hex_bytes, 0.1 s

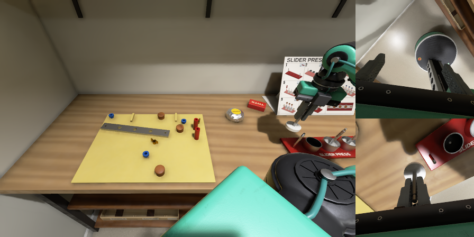R 443 347 404, -1 100 1, 93 1 -37, 9. L -461 199 -59, 0 100 0, 80 0 61, 110. Base. Head -37 42. Camera 528, 0 66 75, 100 0 0

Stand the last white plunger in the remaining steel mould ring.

85A91980F7FA7FD83CFFB800800800800800800000800800800800800
